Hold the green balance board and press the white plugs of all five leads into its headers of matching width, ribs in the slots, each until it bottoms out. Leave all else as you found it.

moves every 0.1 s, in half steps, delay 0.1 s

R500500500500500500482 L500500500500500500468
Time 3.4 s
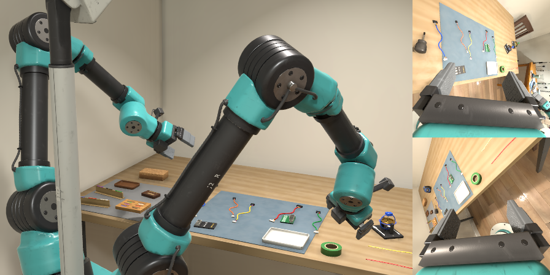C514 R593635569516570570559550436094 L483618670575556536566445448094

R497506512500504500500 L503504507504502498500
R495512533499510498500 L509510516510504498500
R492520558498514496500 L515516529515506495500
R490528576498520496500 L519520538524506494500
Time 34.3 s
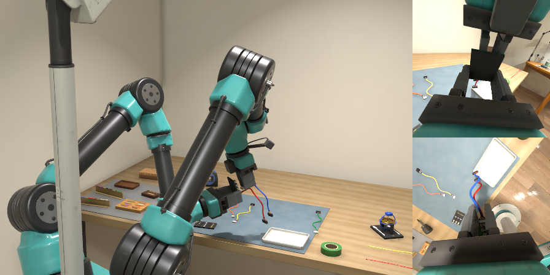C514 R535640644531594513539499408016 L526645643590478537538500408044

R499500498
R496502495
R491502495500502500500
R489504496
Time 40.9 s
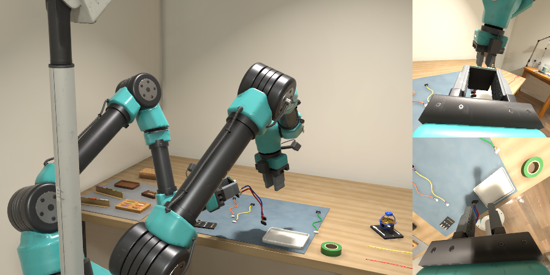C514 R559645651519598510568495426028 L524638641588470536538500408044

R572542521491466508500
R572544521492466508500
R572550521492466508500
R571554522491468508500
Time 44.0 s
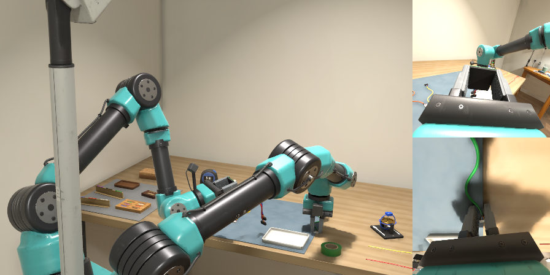C514 R594685661500600499597500476014 L524638641588470536538500408044

hold
hold
R497478499500502500500
R493454499499504498500
R488426497501506497500
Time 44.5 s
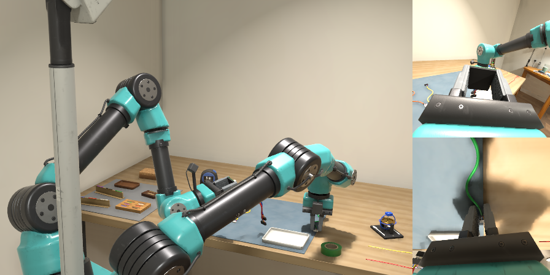C514 R593682661500600499597500475014 L524638641588470536538500408044

R482408495502508499500
R475402493504514498500
R466410491505518496500
R451422488508524492500
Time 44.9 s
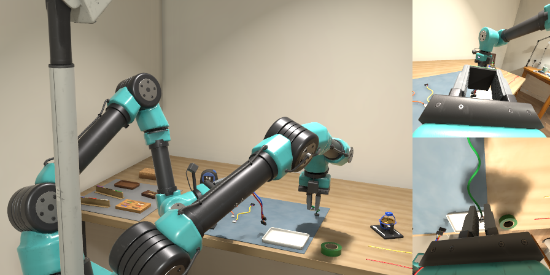C514 R589662660502600501594498467014 L524638641588470536538500408044

R443438484508530492500
R440448482510532493500
R440458482510534493500
R438464483509534492500
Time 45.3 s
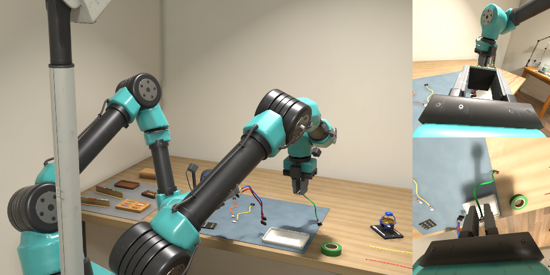C514 R577649656510599507584496446014 L524638641588470536538500407044

R441468484508532492500
R440470482508532492500
R438470483509532492500
R438470483509532492500
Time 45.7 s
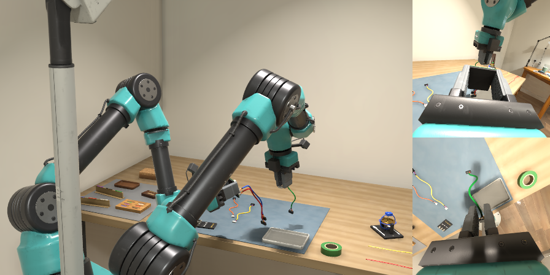C514 R563642653519598511568495426014 L524638641588470536538500408044

R437472481509532492500
R432474479508532492500
R429476477508530492500
R430492474507522495500
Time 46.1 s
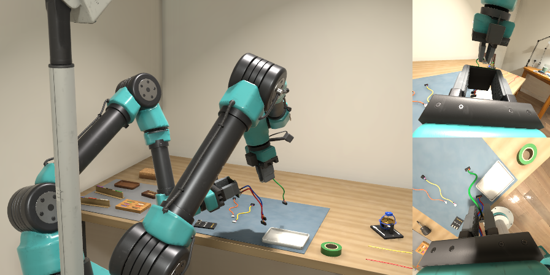C514 R548635649528595512548497412014 L524638641588470536538500408044

R432504475503514497500
R448512481
R465512485500502500500
R483508490
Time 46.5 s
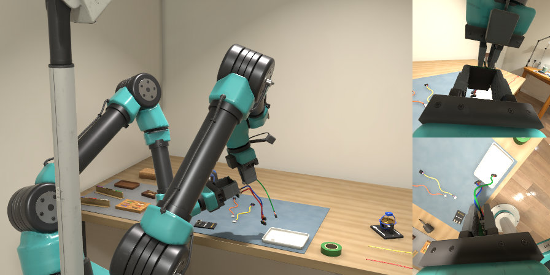C514 R536636644532594512540498408014 L524638641588470536538500408044

hold
hold
hold
hold
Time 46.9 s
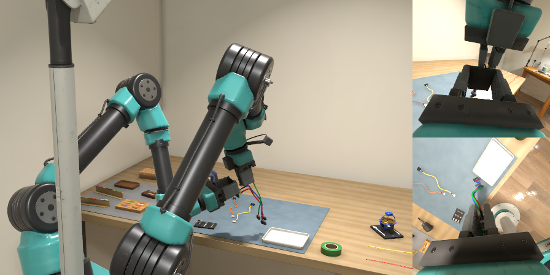C514 R534637643532594512539499408014 L524638641588470536538500408044

hold
hold
hold
hold
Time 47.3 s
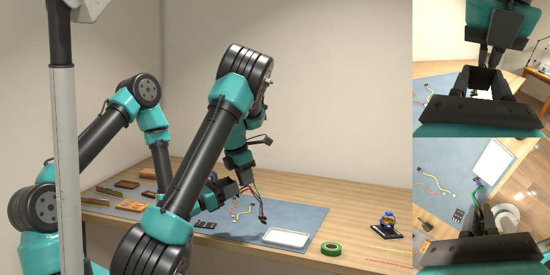C514 R534637643532594512539499408014 L524638641588470536538500408044

hold
hold
hold
hold
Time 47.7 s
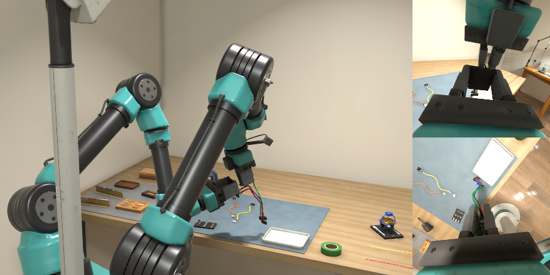C514 R534637643532594512539499408014 L524638641588470536538500408044

R495502498500502500500
R491504495501502497500
R491504495501502497500
R492502497
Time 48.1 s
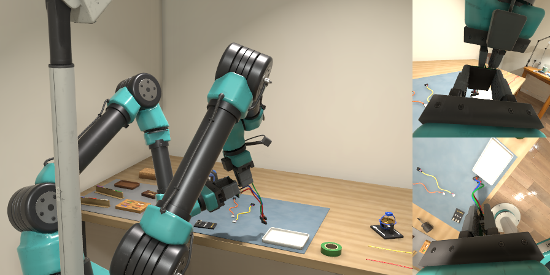C514 R533637642533594512538499408014 L524638641588470536538500408044

R489502496
R489504496
R488504497
R485506496
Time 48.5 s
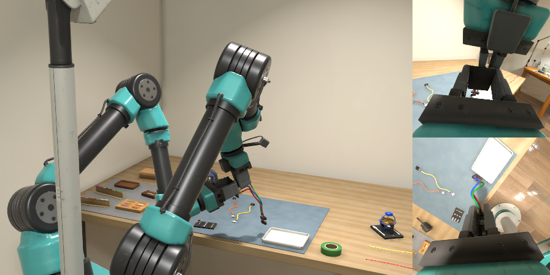C514 R531638641533593512538499407014 L523638641588470536538500407044

R482506495
R482506493
R484506494
hold
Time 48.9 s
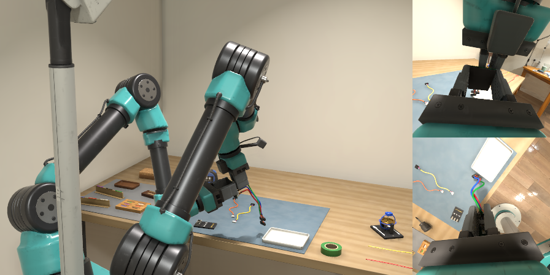C514 R530639641534593513538499407014 L522638641589470536537500407044

hold
hold
R498500501
R503498503
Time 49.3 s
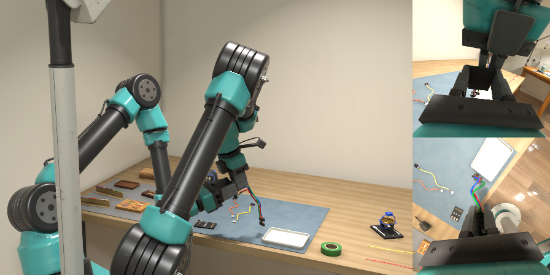C514 R530639641534593513538499408014 L522638641589470536537500407044

R506496504499500503500
R508496503499500503517
hold
L500500500
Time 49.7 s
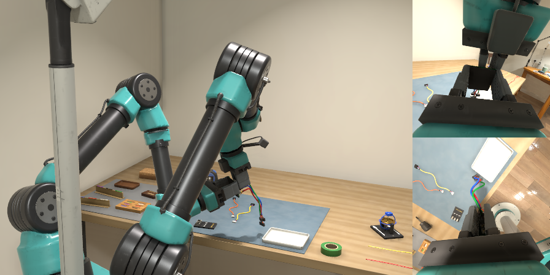C514 R531638641532594512538499408019 L524638641588470536538500408044

hold
R501500502
hold
hold
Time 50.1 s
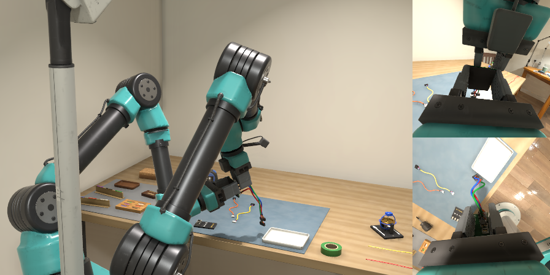C514 R531638642532594512538499408031 L524638641588470536538500408044

hold
R503500501
R505500502501498502500
hold
hold
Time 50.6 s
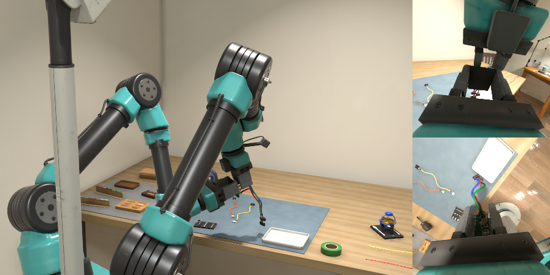C514 R532638642531594512539499408031 L524638641588470536538500408044

hold
R500500500500500500479
hold
hold
hold
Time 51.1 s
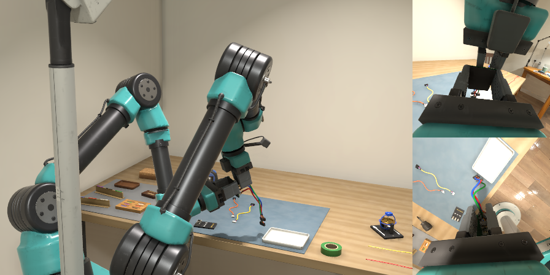C514 R532638642531594513539499408016 L524638641588470536538500408044

hold
R500500500500500500497
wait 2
R497500499
R493502499
R489504496
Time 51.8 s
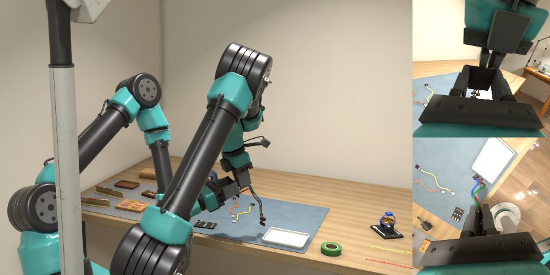C514 R532638642531594513539499408010 L524638641588470536538500408044

R487504495
R485506496
R484506494
R487506495
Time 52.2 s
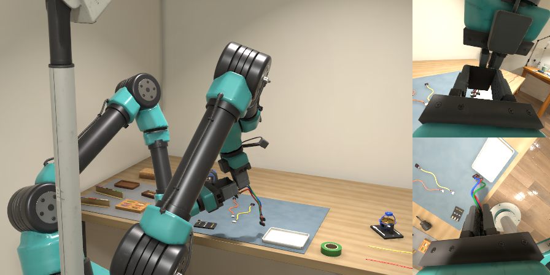C514 R531638641532594513539499408011 L523638641588470536538500407044

hold
R489504496
hold
hold
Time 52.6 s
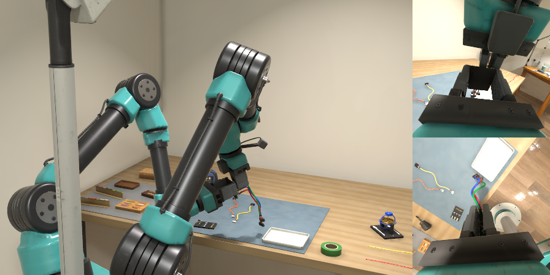C514 R530639641533594513539499408011 L522638641589471536537500407044

R496502500
R502500504
R506498504
R505498502499500503520
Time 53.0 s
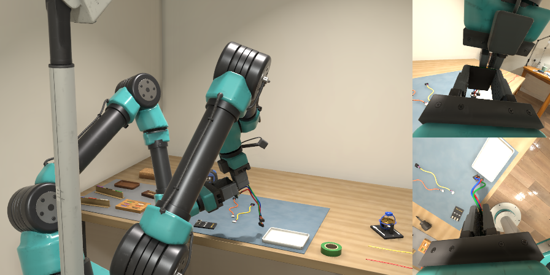C514 R531639641532594513539499408011 L523638641588470536538500407044

R503498501
hold
hold
hold
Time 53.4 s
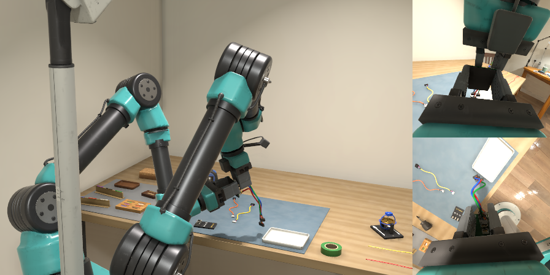C514 R531638642531594512539499408030 L524638641588470536538500408044

hold
R511482506500500500490
R521468513498498501500
R519480529495488504500
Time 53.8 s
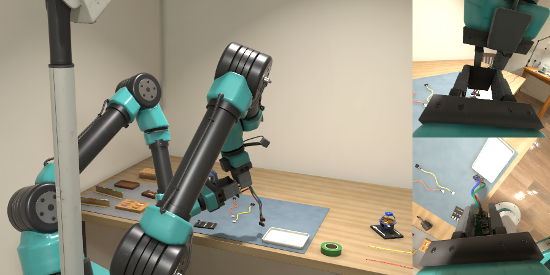C514 R532637642531594512539499408028 L524638641588470536538500408044

R514504546492478508500
R504530555491472510500
R495544554491470510500
R489552555490470511500
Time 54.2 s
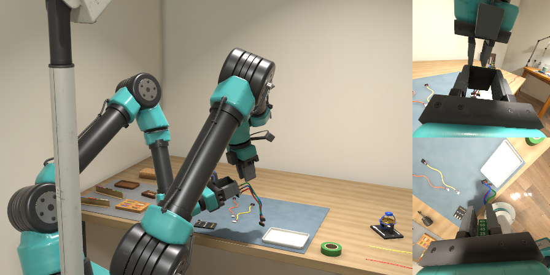C514 R535637651524596511552497414021 L524638641588470536538500408044

R487552551490470511500
R487554551492470512500
R487556551492470512500
R489562550490470511500
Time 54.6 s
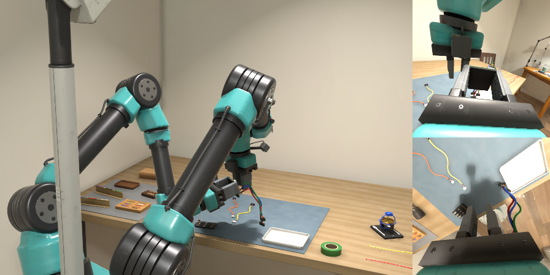C514 R532649663513599508571496429021 L524638641588470536538500408044

R489568550490470511500
R489578546493474509500
R491584539495478509500
R495584528496484506500
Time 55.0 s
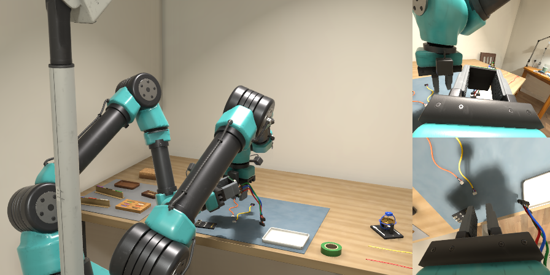C514 R530664673504600502584498446021 L524638641588470536538500408044

R496572517497490503500
R498556512499494503500
R499538507498496501500
R500518504500498500500
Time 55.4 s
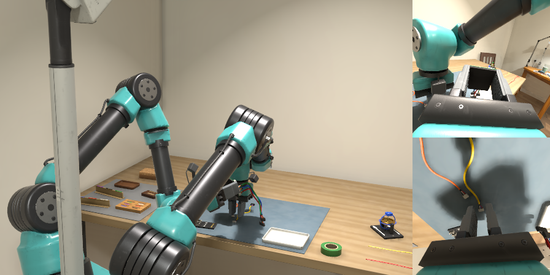C514 R529680678500600499589500455021 L524638641588470536538500408044

R498506501
hold
hold
R500504500500498500500
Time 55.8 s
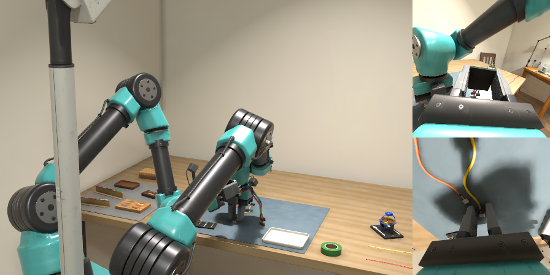C514 R529682678500600499590500456021 L524638641588470536538500408044

R499508503500496500500
R499510503
R501510502
R502506506
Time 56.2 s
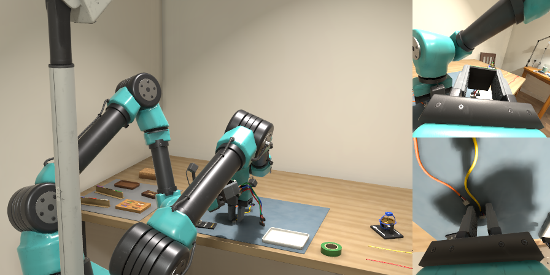C514 R529684679500600499590500457021 L524638641588470536538500408044

R504502509
hold
hold
hold
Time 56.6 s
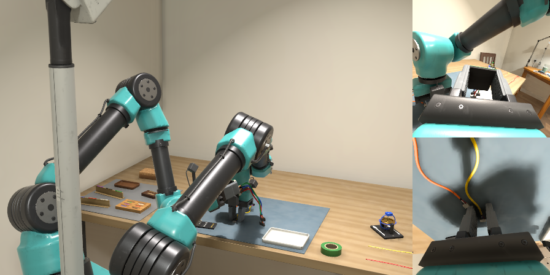C514 R529685680500600499590500457021 L524638641588470536538500408044

R500498500
hold
R500500500
R500504500
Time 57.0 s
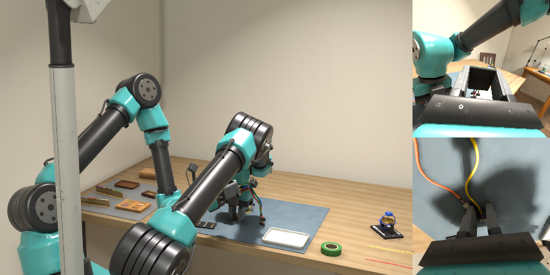C514 R529684680500600499590500457021 L524638641588470536538500408044

hold
hold
R500500500498500501479
hold
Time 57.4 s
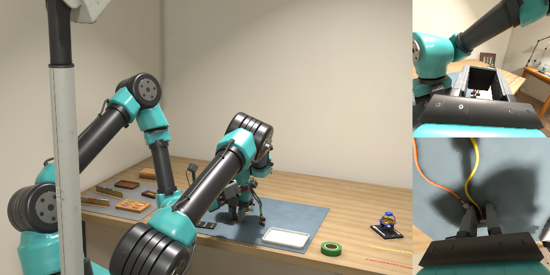C514 R529685680500600499590500457021 L524638641588470536538500408044

hold
hold
hold
hold
R502480499502502499500
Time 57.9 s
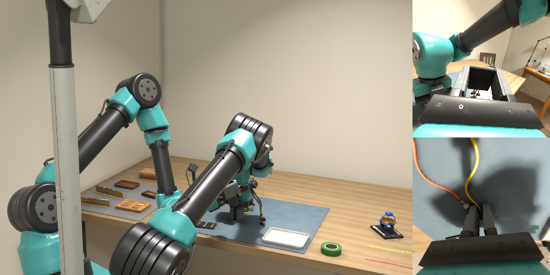C514 R529685680499600498590500457011 L524638641588470536538500408044

R503456497502504499500
R503430492502504499500
R503412488501506497500
R506402484503510497500
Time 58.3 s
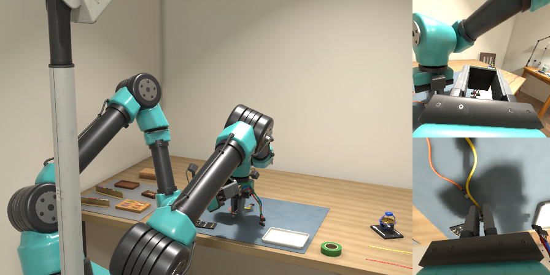C514 R530673679500600500589500455011 L524638641588470536538500408044

R510408478505514496500
R516416467506520493500
R518424457507526491500
R520438452509530490500
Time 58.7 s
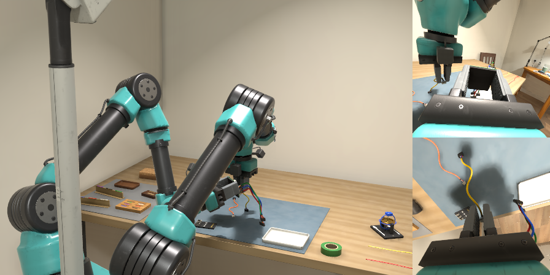C514 R533653673505600504582498443011 L524638641588470536538500408044

R520450452510530489500
R522454451510532489500
R522458451509530490500
R522460449509530490500
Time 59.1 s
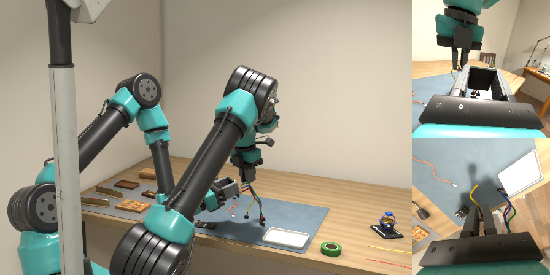C514 R537642662515598509566497425011 L524638641588470536538500408044

R519460448509530490500
R514464448509530490500
R507468447509530490500
R486484452505522491500
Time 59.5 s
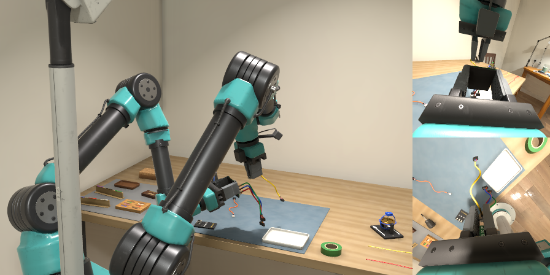C514 R541634650526596512547498412011 L524638641588470536538500408044

R467500460502512495500
R464508472501506497500
R469510483
R482508493
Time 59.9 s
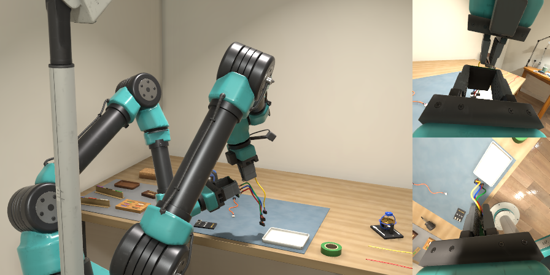C514 R535633643530595512539499408011 L524638641588470536538500408044

hold
hold
hold
hold
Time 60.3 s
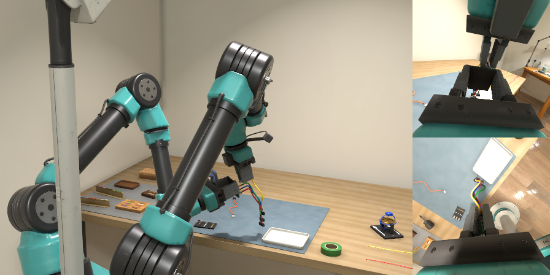C514 R533634642530595512539499408011 L524638641588470536538500408044

hold
R495502498502500499500
R489504496501500497500
R489502496501500497500
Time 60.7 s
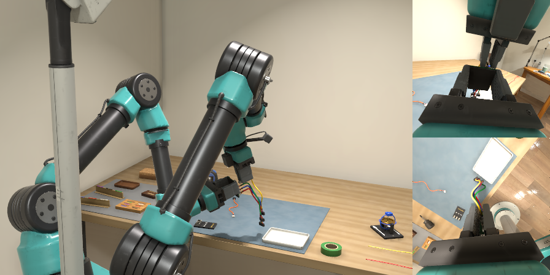C514 R533634642531594513539500408011 L524638641588470536538500408044

R491504495
R491504495
R489504496
R488504497
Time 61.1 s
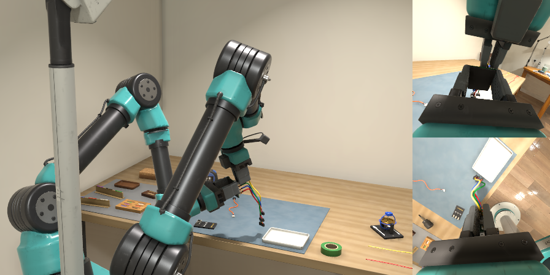C514 R531635641532594513539500408011 L523638641588470536538500407044

R487506495
R484506494
R482508495
R485506496
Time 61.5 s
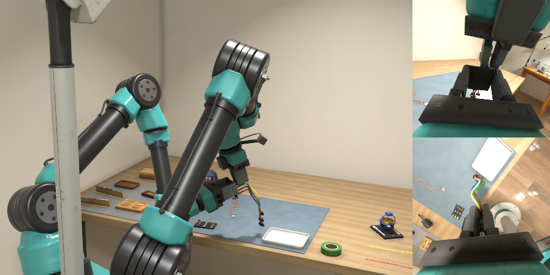C514 R529635640533594514539500408011 L523638641588470536537500407044

hold
R492504497
hold
hold
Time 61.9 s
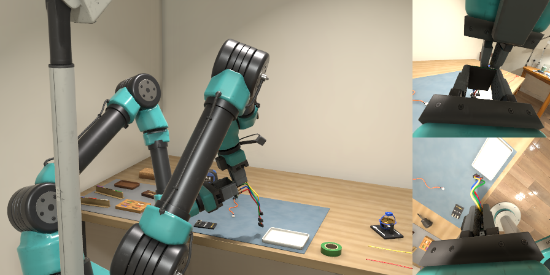C514 R529636640533594513539500408011 L522638641588470536537500407044

R498502501
R503498503
R505498502
R505498502
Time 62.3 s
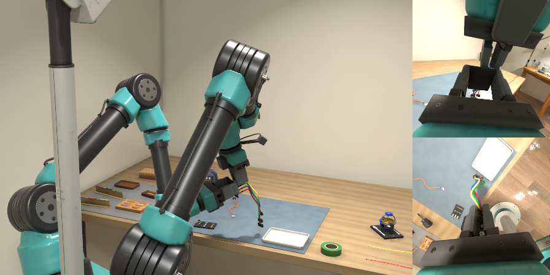C514 R530635640532594513539500408011 L523638641588470536538500407044

R497500499
R492504497
R489504496
hold
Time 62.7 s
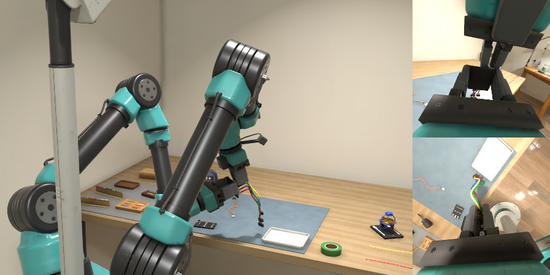C514 R529636640532594513539500408011 L523638641588470536538500407044

R498500501
R503498503499500503517
hold
hold
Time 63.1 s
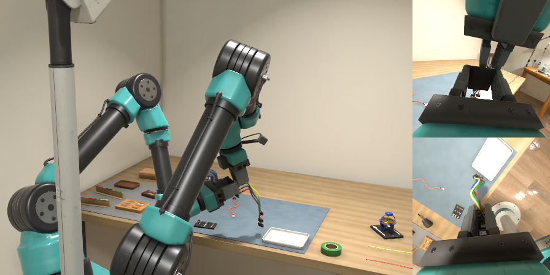C514 R530635641531594513539500408021 L524638641588470536538500408044

hold
hold
hold
R511482506500500500495
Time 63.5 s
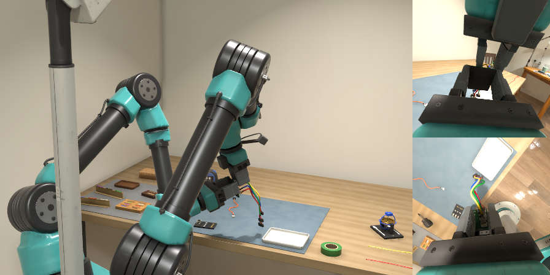C514 R530635641531594513539500408028 L524638641588470536538500408044

R521468513500498500500
R520478531496488502500
R514498548493476505500
R505518557492468506500
